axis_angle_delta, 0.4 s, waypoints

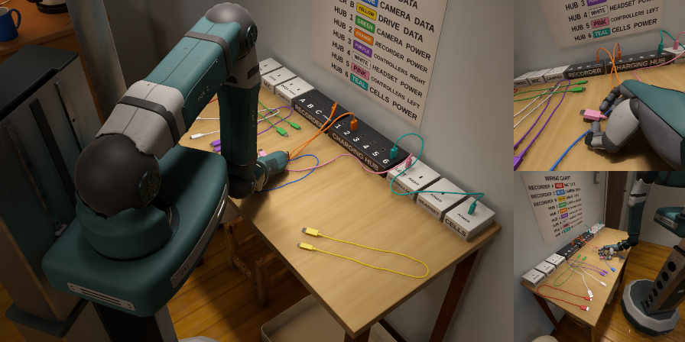R 72 527 1, -49 62 -62, 78 62 0, 14, tips 17 27 106, 17 68 107, 6 43 70. Base. Camera 442 -404 897, -29 67 -68, 94 35 -5

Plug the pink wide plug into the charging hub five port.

position: -1.1 -0.9 3.3; rotation: 0.10 0.65 0.75 0.9; gripper: 1.7; thumb: 0.0 -0.2 0.0; index: 0.0 0.1 0.0; middle: 0.0 0.0 0.5
base: 0.0 0.0 0.0
